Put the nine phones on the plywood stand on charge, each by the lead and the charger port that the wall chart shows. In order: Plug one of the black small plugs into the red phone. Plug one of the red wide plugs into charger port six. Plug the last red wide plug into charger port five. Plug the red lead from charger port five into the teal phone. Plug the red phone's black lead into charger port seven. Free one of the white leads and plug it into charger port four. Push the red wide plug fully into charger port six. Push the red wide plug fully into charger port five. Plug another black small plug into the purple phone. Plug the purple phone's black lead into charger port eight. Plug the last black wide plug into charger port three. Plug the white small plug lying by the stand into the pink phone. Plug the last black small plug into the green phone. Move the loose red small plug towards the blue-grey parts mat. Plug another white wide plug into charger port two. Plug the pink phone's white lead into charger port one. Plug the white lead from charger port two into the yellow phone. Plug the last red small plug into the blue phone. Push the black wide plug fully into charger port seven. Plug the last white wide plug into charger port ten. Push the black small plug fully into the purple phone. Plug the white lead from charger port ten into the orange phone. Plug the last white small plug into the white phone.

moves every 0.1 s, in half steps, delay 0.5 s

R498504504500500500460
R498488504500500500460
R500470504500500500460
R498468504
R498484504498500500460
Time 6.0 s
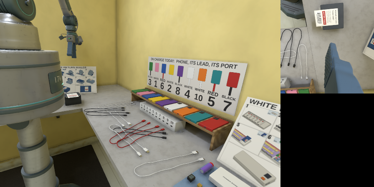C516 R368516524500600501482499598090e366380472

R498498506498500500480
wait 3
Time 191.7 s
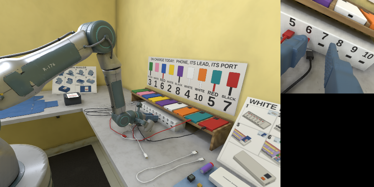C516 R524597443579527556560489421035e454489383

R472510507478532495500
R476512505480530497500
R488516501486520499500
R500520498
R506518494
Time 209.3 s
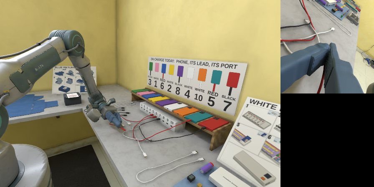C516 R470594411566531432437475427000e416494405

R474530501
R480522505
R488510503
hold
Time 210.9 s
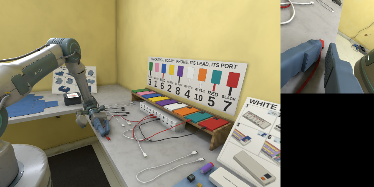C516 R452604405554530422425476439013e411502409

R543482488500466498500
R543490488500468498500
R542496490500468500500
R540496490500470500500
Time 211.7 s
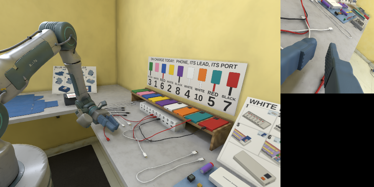C516 R467595403579530447453475415020e410487402

hold
hold
R530510493500504500493
R563522489500508500500
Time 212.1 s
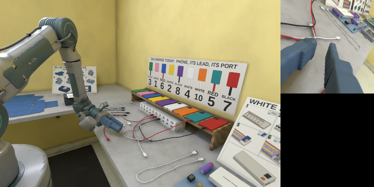C516 R473594402586530459466475409020e412485400

R583530486500510500500
R575528489502508500500
R544526490502506500500
R514522493
R496518494
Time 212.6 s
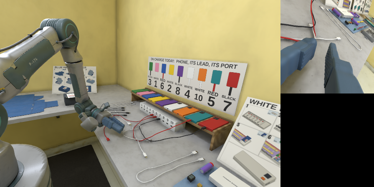C516 R477596401585530457464475410020e414485400

R496514496500498500487
R500510498
R502508502
hold
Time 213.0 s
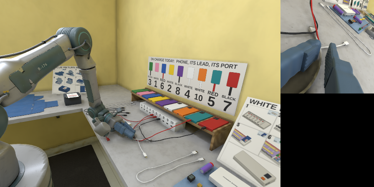C516 R489603399582531452459475412013e426492401

hold
hold
R492496504
R484492509
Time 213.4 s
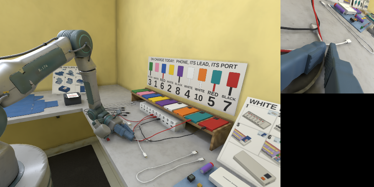C516 R489605399583531453459476412001e427495402

R473486513500498500500
R471482515500496500500
R469476517500494500500
R471474519
R482482511
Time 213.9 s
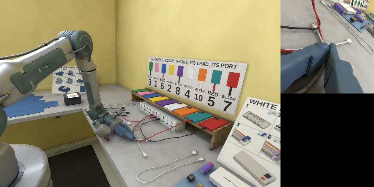C516 R489605400583531453459475412001e426495402

R494492504
hold
hold
R498494498
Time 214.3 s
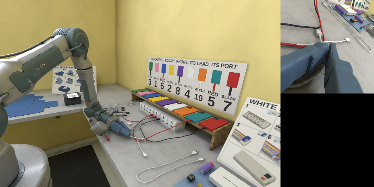C516 R484602403584531455462475411001e421492402

R496476504
R494456508502504500500
R492450504502512500500
R490458494500520500500
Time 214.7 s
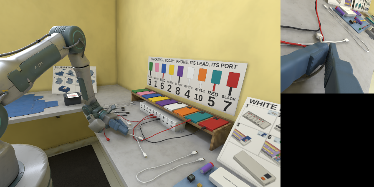C516 R482600405584531455462475411001e419491402

R487474481498528498500
R483492471500532498500
R480514463500534500500
R478528461500534500500
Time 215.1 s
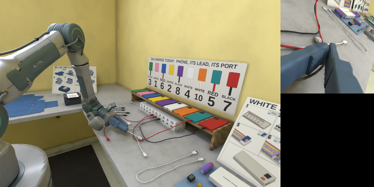C516 R481596406584531455461475411001e418488400

R475540467500534500500
R475546475500530500500
R477544485500520500500
R478538495500510500500
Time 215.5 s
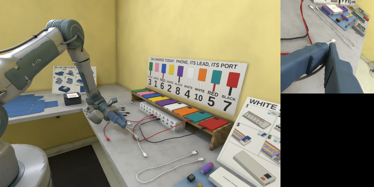C516 R479591403574531441446475420001e419486399

R486522499
R494506500
hold
hold
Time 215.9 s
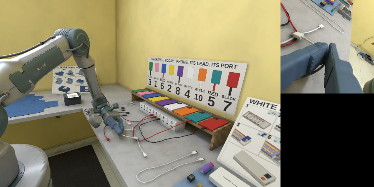C516 R474598397558531425429475434001e424495403

hold
hold
R496498496500500500512
R494500494
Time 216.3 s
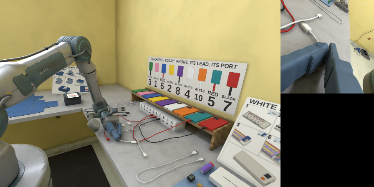C516 R471604397555531422426475438001e424500405

R494500494
R498496496502500500507
R506486498502498500500
R512474497502496498524
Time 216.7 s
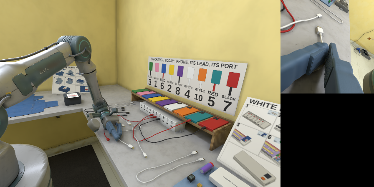C516 R471604397555531422426475438001e424500405

R521470483506492494500
R531476467512490491500
R538480458516488489500
R536482459517488487500
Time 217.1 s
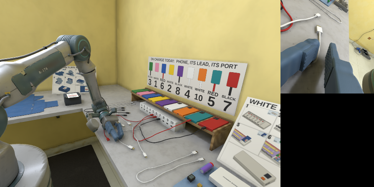C516 R471604396555531423426475437016e423499405

R521488475
R506494490
hold
hold
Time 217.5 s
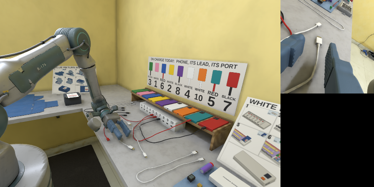C516 R476599392561533428429483432039e424493402

R517514477502516500480
R534530459502528500500
R532532465500522500500
R511520484
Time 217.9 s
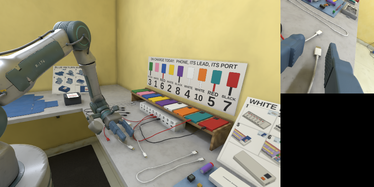C516 R480597388565534432431490428039e426487398

R498510498
R498508500500500500500
R500508500
R498506498
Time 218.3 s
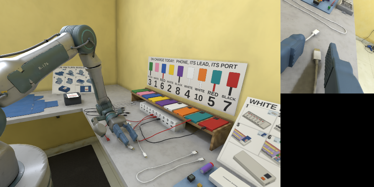C516 R485601383557535425423490437033e432491398

R498504498
hold
hold
R498504498500500502497
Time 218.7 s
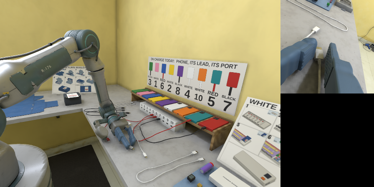C516 R485604383555534424422490438019e435495399

R500506498500502502493
hold
hold
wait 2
R494498496
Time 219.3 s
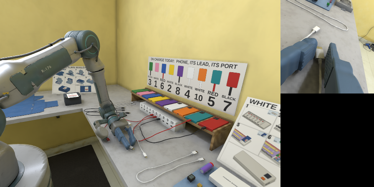C516 R485605383556534424422491438019e435495399

R494490496
R496480496
R498472498
R498480498
hold
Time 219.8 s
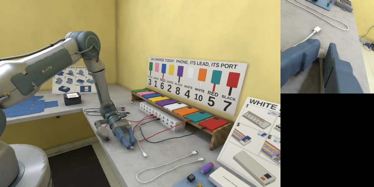C516 R486605383555534424421491439014e435496399

hold
hold
hold
R505476518500490500493
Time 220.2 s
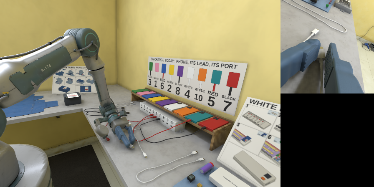C516 R486602383555534424421490439014e435493398

R510458542500482500500
R513462567500472498500
R517484581500466498500
R520496589500462498500
R520496589500460500500
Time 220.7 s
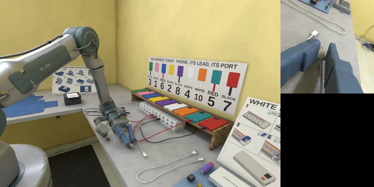C516 R486601383555534424422490439014e434492397

R520496587502460500500
R518496589502460500500
R518498589502460498500
R518498589500460498500
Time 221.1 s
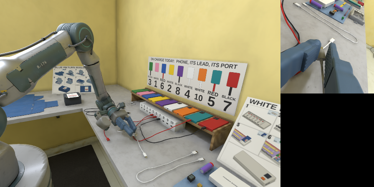C516 R489595398570534437436490424013e429489398

R518498589500460500500
R518496591500460500500
R516498591502460500500
R516498589502458500500
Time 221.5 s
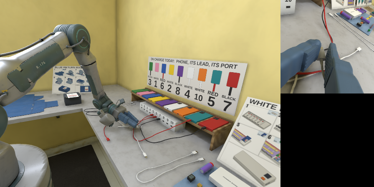C516 R493595417584534458459490409013e425490400

R518498589502458500500
R520500587502460500500
R526506583502460500500
R533512573500462500500
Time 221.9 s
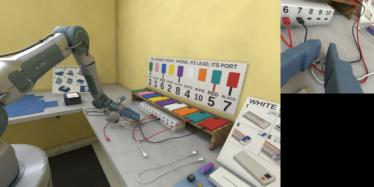C516 R497595436593533483485490402013e423491401

R538516554500470500500
R535518536502482500500
R521510517502490500500
hold
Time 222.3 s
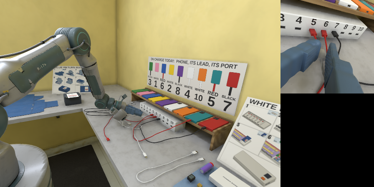C516 R501596454594533509513491401013e425492401

hold
R500496496
hold
hold
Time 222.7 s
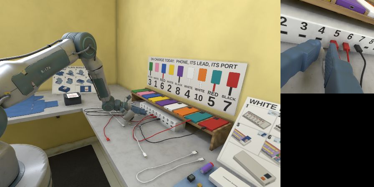C516 R508599465591533526530491405013e430497402

hold
R500498498
hold
hold
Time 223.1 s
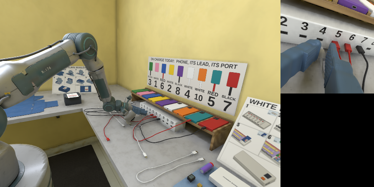C516 R508599466590533527531491405013e431497401

hold
R512494505498502500500
R523492513496504500500
R522492511496504500500
R510494504
R504496500
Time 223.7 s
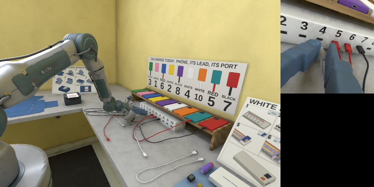C516 R508600466590533527531491405013e432497401

R504496500
R504496502
R504496502
R504496502
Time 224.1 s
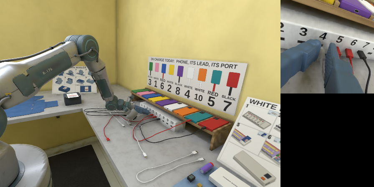C516 R512599468591534524529489405013e433499402

R506496502
R508496502
R510496504
R510496504
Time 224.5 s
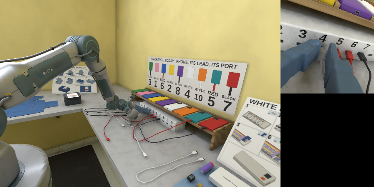C516 R513599468591534524529489405013e433499402

R512494505
R514494507
R514494507
hold
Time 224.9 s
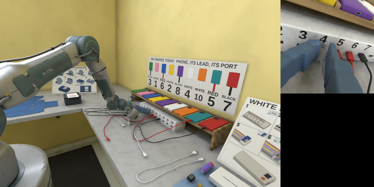C516 R514599469591534524529489405013e434500402

R508494502
hold
hold
R504494500502500498510
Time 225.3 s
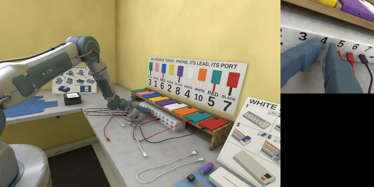C516 R515599469591535524530488405012e434500402

R502494498502500498505
hold
R500494496
R492492496
R484486493
R476472491
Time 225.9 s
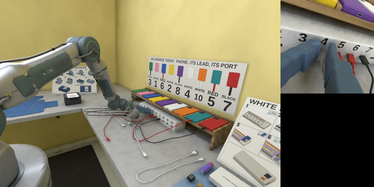C516 R515599470591535524529489405013e434500402

R477458485502500500512
R492462462504492498500
R511476436506484496500
R527490421508476494500
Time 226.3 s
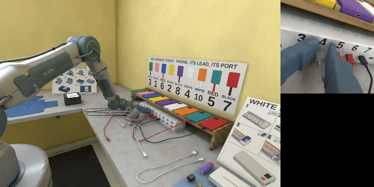C516 R514598469591534524529489405018e434500402

R529496427510474494500
R528510451510478498500
R525522477506484498500
R516518493
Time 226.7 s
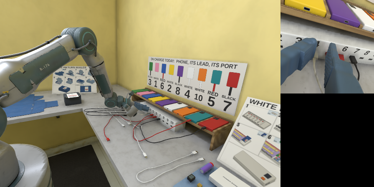C516 R512592464590533528533490406027e432492399

hold
R498494498502500500500
hold
hold
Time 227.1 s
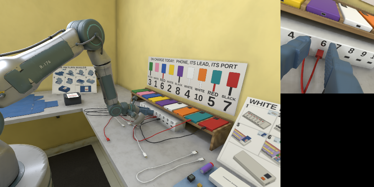C516 R518593452585528545548496412030e442487390

R496504508498506502483
R493512518498510504500
R495516516498508502500
R502516506
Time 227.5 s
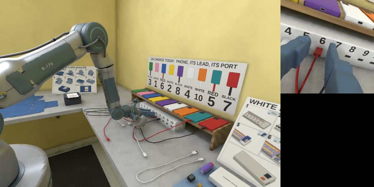C516 R519595451584527547550496413030e445490390

R504512498
R502506500
R500502500
R498500502
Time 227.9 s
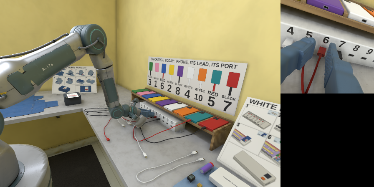C516 R519597454585529543546496411013e444491392

hold
R498496500500500500494
hold
hold
